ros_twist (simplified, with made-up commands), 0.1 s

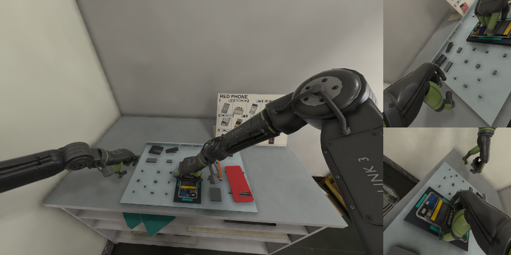R 409 41 31, 0 0 -100, 0 100 0, 35, tips 15 13 111, 15 81 111, 6 45 63, -10 43 56, -22 41 51. L 419 300 70, 1 0 -100, -90 44 -1, 18, tips 17 -24 106, 17 -70 107, 6 -43 74, -10 -40 66, -21 -39 59. Base. Camera 109 9 559, 79 5 -61, 7 -100 0

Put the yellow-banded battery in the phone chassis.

right_twist: {linear: {x: 0.001, y: -0.001, z: 0.004}, angular: {x: 0.00, y: 0.00, z: 0.00}}
right_gripper: {position: 0.032}
right_thumb: {thumb_x: 0.000, thumb_y: -0.035, thumb_z: 0.015}
right_index: {index_x: -0.005, index_y: 0.035, index_z: 0.015}
right_middle: {middle_x: 0.000, middle_y: 0.000, middle_z: 0.000}
right_ring: {ring_x: 0.000, ring_y: 0.000, ring_z: 0.000}
right_little: {little_x: 0.000, little_y: 0.000, little_z: 0.000}
left_twist: {linear: {x: 0.000, y: 0.000, z: 0.000}, angular: {x: 0.00, y: 0.00, z: 0.00}}
left_gripper: {position: 0.019}
left_thumb: {thumb_x: 0.000, thumb_y: 0.000, thumb_z: 0.000}
left_index: {index_x: 0.000, index_y: 0.000, index_z: 0.000}
left_middle: {middle_x: 0.000, middle_y: 0.000, middle_z: 0.000}
left_ring: {ring_x: 0.000, ring_y: 0.000, ring_z: 0.000}
left_little: {little_x: 0.000, little_y: 0.000, little_z: 0.000}
cmd_vel: {linear: {x: 0.000, y: 0.000}, angular: {z: 0.00}}
